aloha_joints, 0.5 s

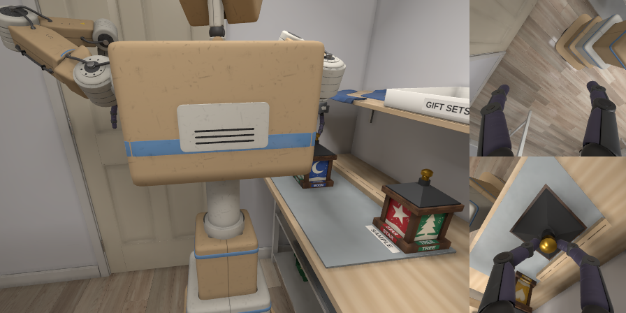R joints 111 -6 110 95 70 19 -128, 379 -461 245, 0 0 -100, 63 -77 0, 26, tips 0 -21 147, 0 22 147. L joints 138 56 -113 136 -84 30 -150, 274 332 338, -1 0 -100, -72 -70 1, 126, tips 0 75 146, 0 -74 147. Torso joints 597. Base. Camera -604 41 543, 93 -12 -36, -13 -99 -1
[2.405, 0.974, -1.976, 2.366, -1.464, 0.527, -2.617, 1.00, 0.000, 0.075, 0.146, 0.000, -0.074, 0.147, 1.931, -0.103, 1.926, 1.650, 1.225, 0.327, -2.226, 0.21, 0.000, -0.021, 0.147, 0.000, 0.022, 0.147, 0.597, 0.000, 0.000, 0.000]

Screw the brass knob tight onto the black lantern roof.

[2.401, 0.975, -1.977, 2.369, -1.462, 0.522, -2.615, 1.00, 0.000, 0.075, 0.146, 0.000, -0.074, 0.147, 1.995, -0.080, 2.031, 1.677, 1.103, 0.371, -1.576, 0.06, 0.000, 0.002, 0.136, 0.000, -0.011, 0.131, 0.598, 0.000, 0.000, 0.000]
